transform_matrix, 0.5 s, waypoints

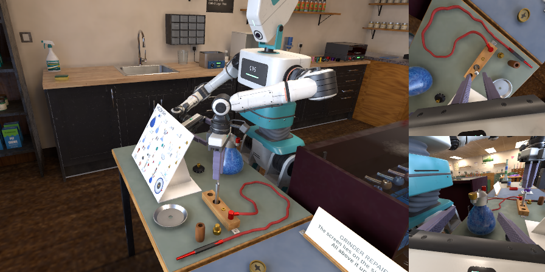R 324 -19 137, -44 88 -18, 89 40 -22, 128. L 485 319 160, 0 1 -100, 69 73 0, 34. Base. Camera 907 1040 687, -41 -81 -42, -90 43 3
right matrix: 0.120 0.891 -0.438 0.324 0.251 0.400 0.882 -0.019 0.960 -0.216 -0.176 0.137; gripper: 0.128
left matrix: -0.726 0.688 -0.002 0.485 0.688 0.726 0.005 0.319 0.005 0.002 -1.000 0.160; gripper: 0.034
base: 0.000 0.000 0.000

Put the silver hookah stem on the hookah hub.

right matrix: -0.047 0.930 -0.365 0.326 0.143 0.368 0.919 -0.007 0.989 -0.009 -0.150 0.116
left matrix: -0.725 0.689 -0.002 0.485 0.689 0.725 0.004 0.319 0.005 0.002 -1.000 0.160
